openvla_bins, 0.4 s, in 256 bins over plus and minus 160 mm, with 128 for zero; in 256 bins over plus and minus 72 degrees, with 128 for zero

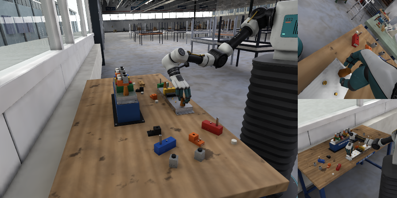R 183 5 994, 4 93 37, 45 32 -83, 34, tips 15 22 125, 24 71 125, 6 71 125, -10 41 66, -22 39 60. Base. Camera 1327, -4 -93 -37

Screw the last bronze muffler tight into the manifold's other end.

128 128 128 128 128 128 62 128 133 128 128 124 128 128 123 128 128 128 128 128 128 128 128 128 128
